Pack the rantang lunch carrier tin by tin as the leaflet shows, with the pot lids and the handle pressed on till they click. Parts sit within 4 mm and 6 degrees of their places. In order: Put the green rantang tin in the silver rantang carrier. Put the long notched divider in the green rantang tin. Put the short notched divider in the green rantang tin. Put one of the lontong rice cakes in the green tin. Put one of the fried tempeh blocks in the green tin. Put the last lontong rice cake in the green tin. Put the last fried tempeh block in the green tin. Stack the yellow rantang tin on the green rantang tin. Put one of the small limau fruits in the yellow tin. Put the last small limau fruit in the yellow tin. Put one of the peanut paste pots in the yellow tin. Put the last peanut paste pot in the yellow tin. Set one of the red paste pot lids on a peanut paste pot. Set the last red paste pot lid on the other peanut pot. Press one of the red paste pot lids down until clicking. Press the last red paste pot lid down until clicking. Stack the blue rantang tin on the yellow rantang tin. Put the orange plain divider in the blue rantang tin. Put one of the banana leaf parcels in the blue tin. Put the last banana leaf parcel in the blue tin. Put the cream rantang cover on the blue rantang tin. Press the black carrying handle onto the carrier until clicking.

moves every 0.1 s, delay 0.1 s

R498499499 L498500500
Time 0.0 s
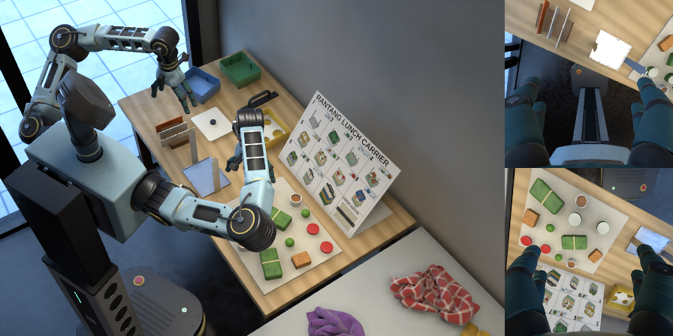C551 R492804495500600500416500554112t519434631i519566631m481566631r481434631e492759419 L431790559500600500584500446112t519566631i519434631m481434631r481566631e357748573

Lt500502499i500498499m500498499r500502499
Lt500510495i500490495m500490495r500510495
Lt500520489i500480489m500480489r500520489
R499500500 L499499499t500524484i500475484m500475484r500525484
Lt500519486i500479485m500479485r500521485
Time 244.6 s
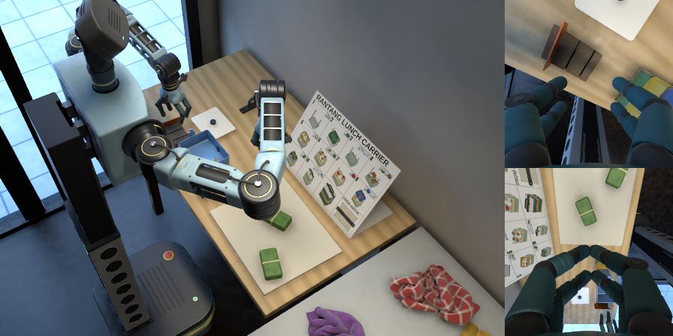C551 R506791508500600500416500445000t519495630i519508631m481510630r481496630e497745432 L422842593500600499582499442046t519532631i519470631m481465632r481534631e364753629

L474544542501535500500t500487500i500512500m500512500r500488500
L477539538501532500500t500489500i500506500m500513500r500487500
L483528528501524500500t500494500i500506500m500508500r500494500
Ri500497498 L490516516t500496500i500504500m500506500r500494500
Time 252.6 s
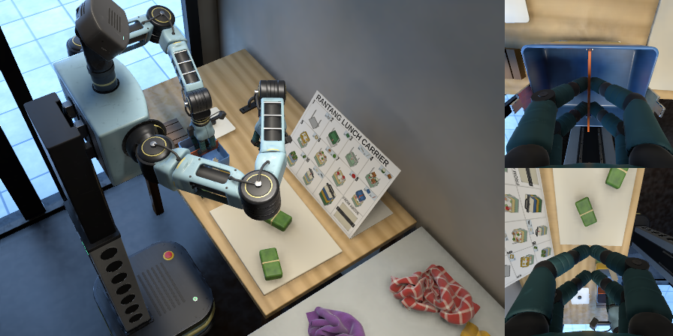C551 R506791508500600500416500445000t519495630i519508630m481510630r481496630e497745432 L452837548499600501555502417000t519506630i519494630m481494631r481506631e417759611

L499506501
L499506501
L499506500
L499507500
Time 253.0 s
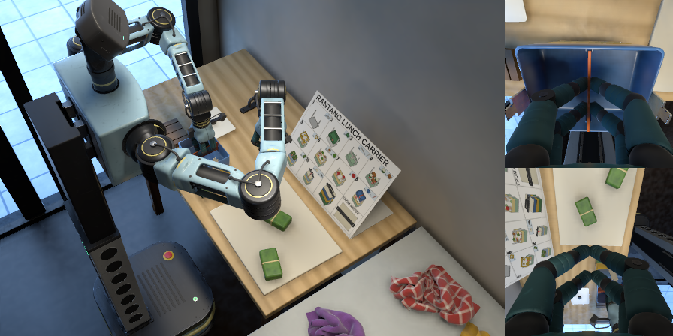C551 R506791508500600500416500445000t519495630i519508630m481510630r481496630e497745432 L452839548499600501555502417000t519506630i519494630m481494631r481506631e417760610

L499507500
L499506501
hold
hold
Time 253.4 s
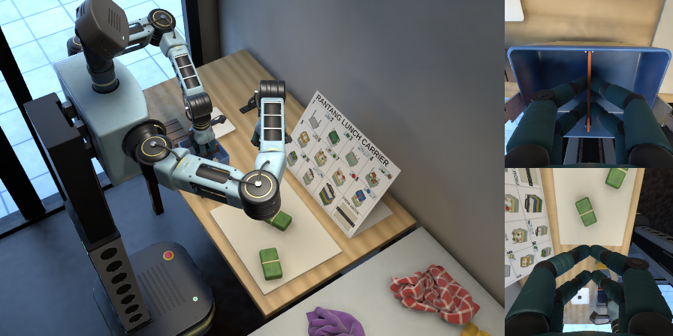C551 R506791508500600500416500445000t519495630i519508630m481510630r481496630e497745432 L452841548499600501555502417000t519506630i519494630m481494631r481506631e417761610

hold
Lt500484492i500527482m500528482r500472482
Lt500494497i500510495m500510495r500490495
Lt500501500i500499500m500499500r500501500
Ri500496498 Lt500503500i500497500m500497500r500503500
Lt500505500i500495500m500495500r500505500
Lt500507500i500493500m500492500r500507500
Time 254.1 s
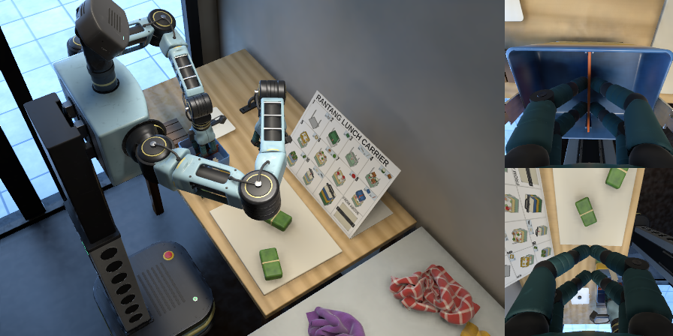C551 R506791508500600500416500445000t519495630i519508630m481510630r481496630e497745432 L452841548499600501555502417002t519509630i519491631m481491631r481509631e417761610

Ri500496499
Lt500503501m500496500
hold
hold
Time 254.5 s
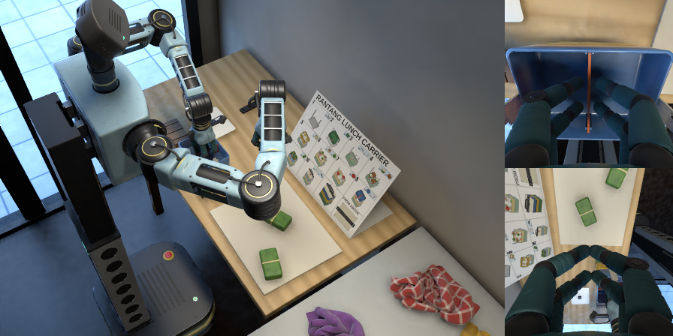C551 R506791508500600500416500445000t519495630i519508630m481510630r481496630e497745432 L452841548499600501555502417014t519515631i519485631m481485631r481515631e417761610

R501513500500507500500t500497501i500502500m500503501r500497501 L498487501
R503529499500515500500t500474506i500524505m500523505r500474506 L498473504
R506546498500524500500t500449504i500550504m500546504r500448504 L497459515
R507554497500529500500t500445499i500555500m500551500r500443500 L497454529
